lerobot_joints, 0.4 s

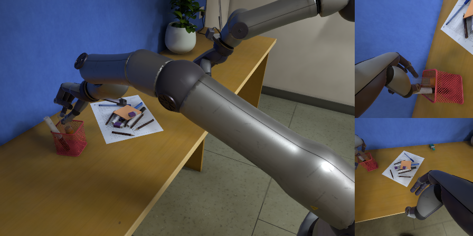R joints -31 49 78 -16 36 56, 585 93 180, -27 46 -84, 94 -6 -34, 45, tips 16 21 136, 25 82 138, 5 82 138, -15 83 134. L joints 15 55 48 112 -21 -166, 767 468 126, 23 56 -80, -97 8 -23, 0, tips 18 -35 136, 24 -68 138, 6 -32 79, -11 -28 71. Camera -34 653 611, 66 -52 -54, -61 -80 3
{"right_j1.pos": -31.3, "right_j2.pos": 49.1, "right_j3.pos": 78.2, "right_j4.pos": -16.4, "right_j5.pos": 35.8, "right_j6.pos": 55.9, "right_grip.pos": 42, "right_thumb_x.pos": 16.4, "right_thumb_y.pos": 20.8, "right_thumb_z.pos": 136.5, "right_index_x.pos": 25.2, "right_index_y.pos": 81.7, "right_index_z.pos": 138.3, "right_middle_x.pos": 5.5, "right_middle_y.pos": 82.2, "right_middle_z.pos": 138.0, "right_ring_x.pos": -14.6, "right_ring_y.pos": 82.7, "right_ring_z.pos": 134.2, "left_j1.pos": 14.9, "left_j2.pos": 54.9, "left_j3.pos": 47.7, "left_j4.pos": 112.0, "left_j5.pos": -20.6, "left_j6.pos": -165.5, "left_grip.pos": 0, "left_thumb_x.pos": 17.5, "left_thumb_y.pos": -34.6, "left_thumb_z.pos": 136.1, "left_index_x.pos": 23.9, "left_index_y.pos": -67.7, "left_index_z.pos": 137.7, "left_middle_x.pos": 5.5, "left_middle_y.pos": -31.7, "left_middle_z.pos": 78.5, "left_ring_x.pos": -11.0, "left_ring_y.pos": -27.7, "left_ring_z.pos": 70.7}

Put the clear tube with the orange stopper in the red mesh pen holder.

{"right_j1.pos": -31.3, "right_j2.pos": 49.1, "right_j3.pos": 78.2, "right_j4.pos": -16.4, "right_j5.pos": 35.9, "right_j6.pos": 55.9, "right_grip.pos": 43, "right_thumb_x.pos": 16.2, "right_thumb_y.pos": 19.9, "right_thumb_z.pos": 137.0, "right_index_x.pos": 25.1, "right_index_y.pos": 81.6, "right_index_z.pos": 138.3, "right_middle_x.pos": 5.5, "right_middle_y.pos": 82.4, "right_middle_z.pos": 138.1, "right_ring_x.pos": -14.9, "right_ring_y.pos": 82.8, "right_ring_z.pos": 134.3, "left_j1.pos": 15.2, "left_j2.pos": 56.9, "left_j3.pos": 47.9, "left_j4.pos": 106.2, "left_j5.pos": -19.6, "left_j6.pos": -159.5, "left_grip.pos": 0, "left_thumb_x.pos": 20.1, "left_thumb_y.pos": -46.6, "left_thumb_z.pos": 132.5, "left_index_x.pos": 23.1, "left_index_y.pos": -56.5, "left_index_z.pos": 134.0, "left_middle_x.pos": 5.5, "left_middle_y.pos": -31.7, "left_middle_z.pos": 79.2, "left_ring_x.pos": -11.0, "left_ring_y.pos": -27.7, "left_ring_z.pos": 70.6}
